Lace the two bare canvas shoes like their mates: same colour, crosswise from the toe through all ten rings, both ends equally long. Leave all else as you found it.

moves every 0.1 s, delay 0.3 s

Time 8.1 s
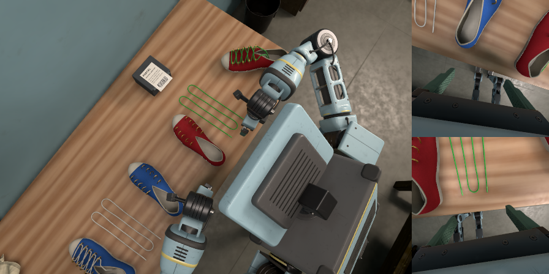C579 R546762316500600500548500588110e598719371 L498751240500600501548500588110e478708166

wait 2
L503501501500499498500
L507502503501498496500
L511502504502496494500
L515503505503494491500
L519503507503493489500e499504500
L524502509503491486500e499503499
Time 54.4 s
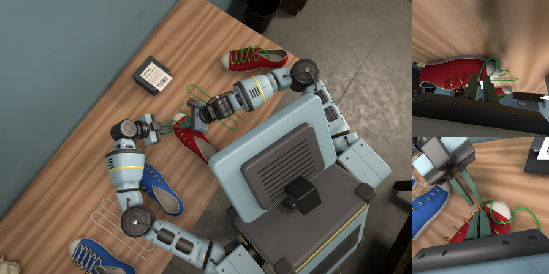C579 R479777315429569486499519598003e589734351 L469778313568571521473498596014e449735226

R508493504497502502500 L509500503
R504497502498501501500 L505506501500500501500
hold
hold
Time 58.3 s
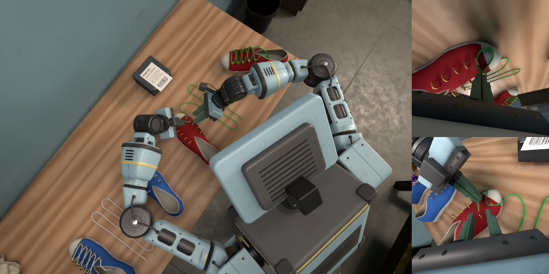C579 R493770321436570468494536593026e603734355 L480775318545586525486479597001e450726227

R504505505494494495500e492505498 L499498506509512510500
R503504504493494495500e491507497 L499497506509512510500
R504506504493494495500e491507497 L499497506509511511500
R504506505494495495500 L499498506509511511500
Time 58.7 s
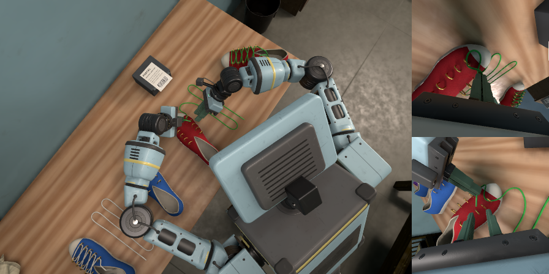C579 R495772323444570457489545588026e601738355 L480774320537588529505467594001e450724228

R503504503495495496500 L499498506508512510500
R502504501496496496500 L499498506508512510500
R500506499497497497500 L499499505508510509500
R497508496 L499500505507509508500
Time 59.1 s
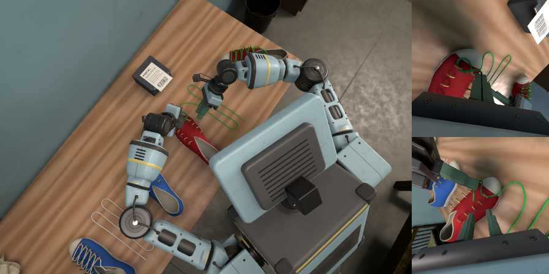C579 R497774325455569444485556581026e598741354 L479773323527589536531456584001e450722227

R496507495 L500503503505506505500
R498504496 L500507502502503502500
R499502498 L500508500
hold
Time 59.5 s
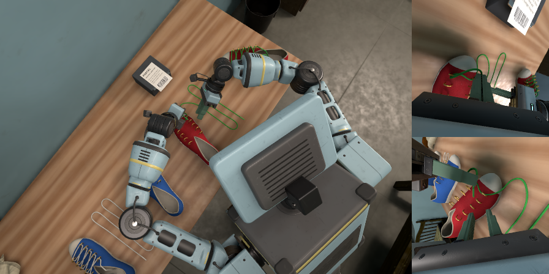C579 R497776325460568438483561578026e595743352 L479772326521588543550453572001e450723227

L500501500
hold
hold
hold
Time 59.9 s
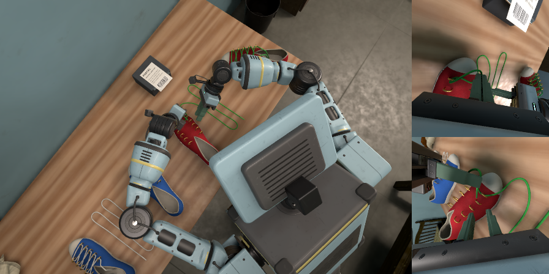C579 R496778324460568439483560578026e594743352 L479775326521587544553452570001e450724227

R500500500500500500494 L501502500499499499500
R499501499 L502503499497497498500
L503504499496497498500
L504504498495497498500
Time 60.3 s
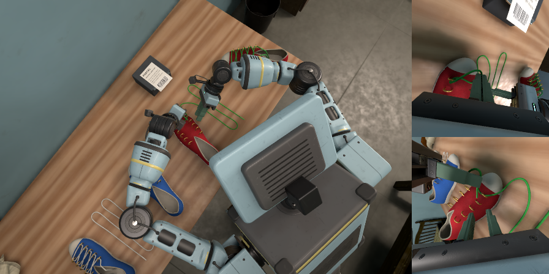C579 R496778324460568439483560578026e594743352 L479775326521587544553452570001e450724227

R500501499499499499500 L505504496
R499502499 L506504496498498500500
R499502499 L504503496498494502500
R500502499500500499500 L503501497497491505500e503486504
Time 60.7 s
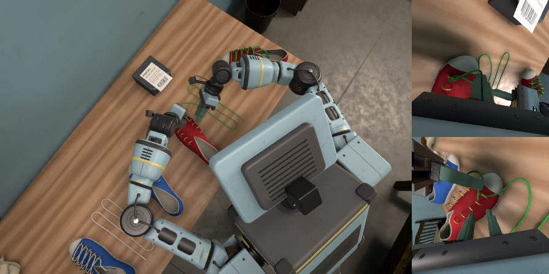C579 R496778323460568439483560578026e594744352 L480776326522589540549454574001e451724229

R500502499 L503500497495489506500
R499501499 L503500496494487507500
R499500499 L502500496494486507500
R499501499499499500500 L502501497495487507500
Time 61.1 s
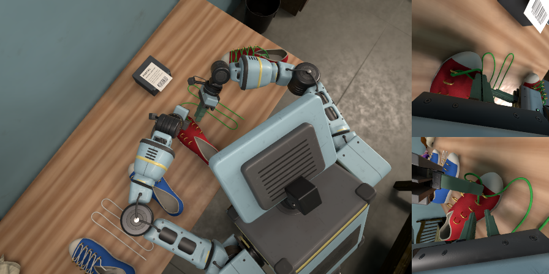C579 R496779323462568438483561577020e593744352 L482778324515591538543459581001e451721229

L502501497495489506500
L502501497496491505500
R500501499 L502500498498494503500
L501500499498497502500
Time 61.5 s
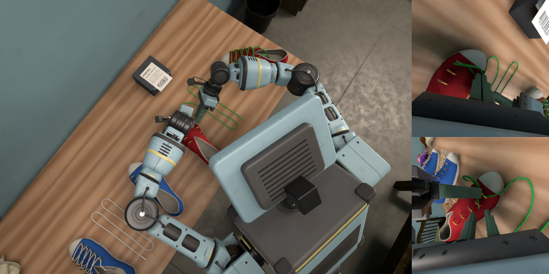C579 R495779322462568437483562577020e592745351 L483778322498595532529470591001e455715234

R500501500500500499500
R500500500 L500500500500499500500
hold
hold
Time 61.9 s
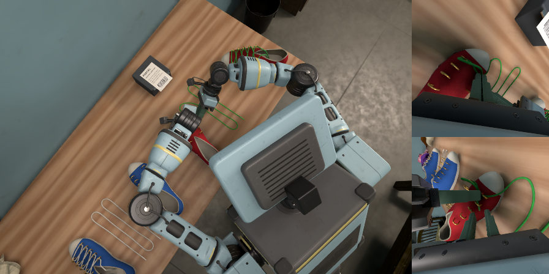C579 R495779322462568437483562576020e592745351 L484778321490596527522476595001e458713237

hold
hold
R498503498501502500489e501497500
R497505496501503499500e501497500
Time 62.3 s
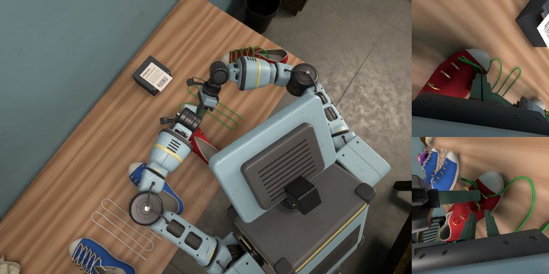C579 R495779322463568437483562576020e592745351 L484778321490596526521476595001e458713237

R497505495500503499500
R497506495500502500500
R497505496
R498504497
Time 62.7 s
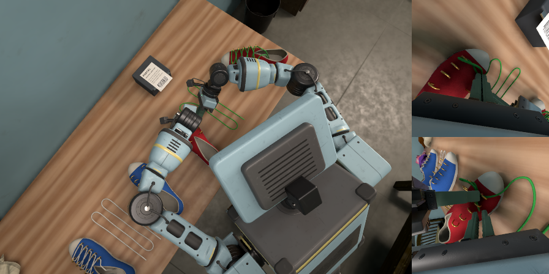C579 R495780322462569438485562577009e592744351 L484778322490596527521476595001e458712237

R499502498
hold
hold
R500500500500500500491
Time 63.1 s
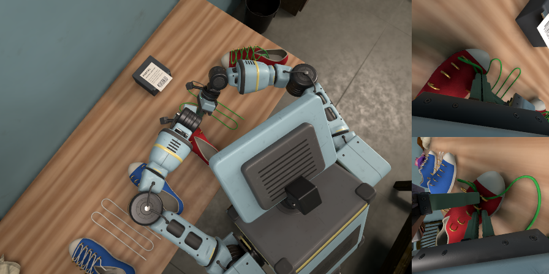C579 R493782320461569439487562578009e591745351 L484778321490596526521476595001e458713237

hold
hold
hold
hold
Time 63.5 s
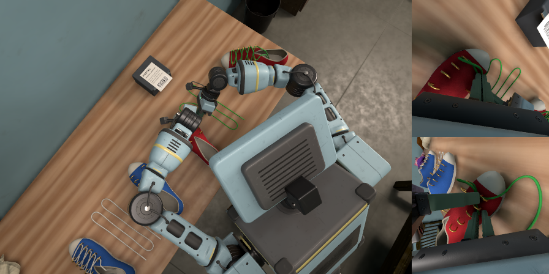C579 R493783319461569439487562578005e591745351 L484778321490596527521476595001e458713237

hold
L500500500500500500510
L500500500500500500507
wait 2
L500497499
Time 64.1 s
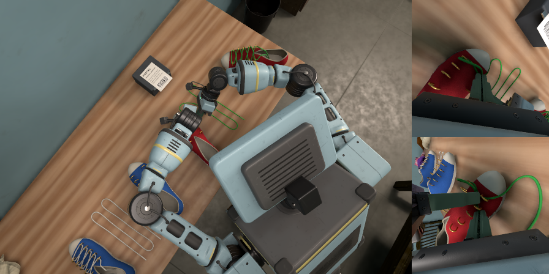C579 R493783319461569439487562578002e591745351 L484778321490596527521476595001e458713237

L501490497500501500500
L499489494500504498500
L496494492501508494500
L493498490501511492500e487506480
